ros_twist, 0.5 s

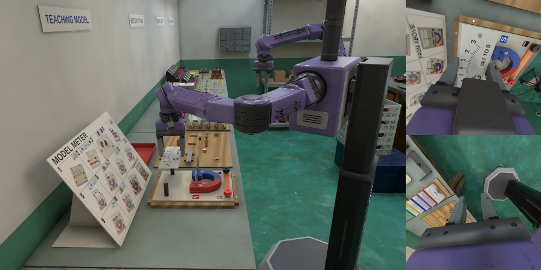R 420 -245 244, 0 0 -100, -97 -22 0, 35. L 437 480 123, 0 -1 -100, -85 -53 0, 65. Base. Camera -219 1217 558, 54 -77 -35, -82 -57 -2

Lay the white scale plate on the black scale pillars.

right_twist: {linear: {x: 0.000, y: 0.001, z: 0.000}, angular: {x: 0.00, y: 0.00, z: 0.00}}
right_gripper: {position: 0.035}
left_twist: {linear: {x: -0.004, y: 0.021, z: -0.056}, angular: {x: 0.00, y: 0.00, z: 0.00}}
left_gripper: {position: 0.055}
cmd_vel: {linear: {x: 0.000, y: 0.000}, angular: {z: 0.000}}
